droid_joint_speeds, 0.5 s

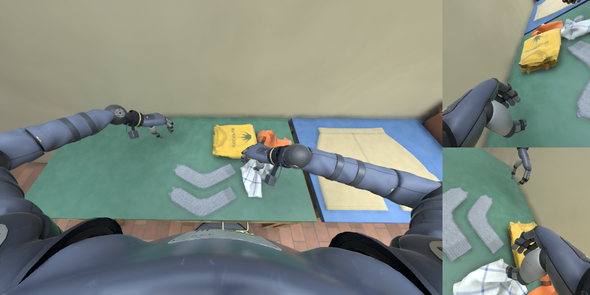R joints 43 56 -76 127 40 -48 24, 392 -106 962, 3 4 -100, 61 79 5, 34, tips 15 22 124, 21 71 126, 4 71 126, -13 72 122, -28 75 110. L joints 63 64 -88 88 111 -33 -49, 542 297 954, 6 -7 -100, -60 79 -9, 34, tips 14 -22 124, 21 -71 125, 4 -72 125, -12 -72 122, -28 -74 109. Torso joints 830. Base. Head 3 58. Camera 118 3 1527, 53 3 -85, 5 -100 0

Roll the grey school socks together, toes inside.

[0.20, -0.22, -0.27, -0.41, 0.60, 0.30, -0.90, 0.64, 0.000, 0.000, 0.000, 0.000, 0.000, 0.000, 0.000, 0.000, 0.000, 0.000, 0.000, 0.000, 0.000, 0.000, 0.000, -0.18, -0.02, 0.02, 0.04, 0.22, -0.15, -0.65, 0.64, 0.000, 0.000, 0.000, 0.000, 0.000, 0.000, 0.000, 0.000, 0.000, 0.000, 0.000, 0.000, 0.000, 0.000, 0.000, 0.003, 0.000, 0.000, 0.000, 0.00, 0.00]
